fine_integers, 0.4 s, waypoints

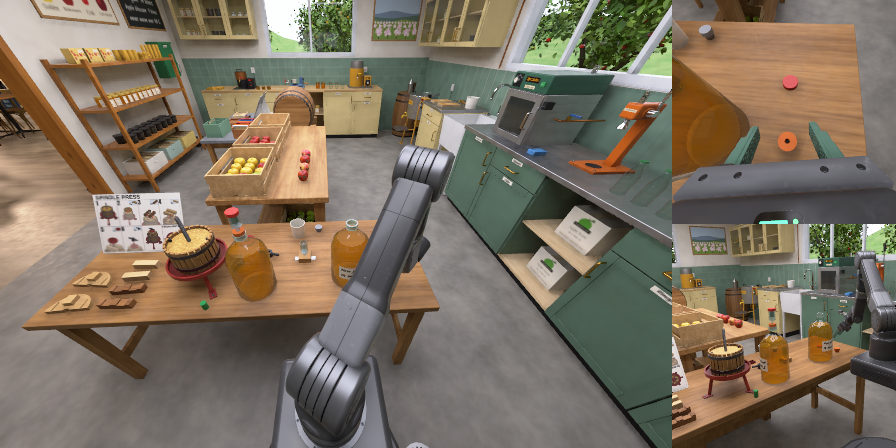R 583 -276 131, 60 12 -79, 19 -98 -1, 70. Base. Camera -82 -7 843, 78 -4 -62, -5 -100 0
58260,-27600,13124,-28950,-2782,-9865,7000,0,0,0

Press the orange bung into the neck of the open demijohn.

58457,-27130,9286,-28903,-3312,-9670,7000,1,-7,1
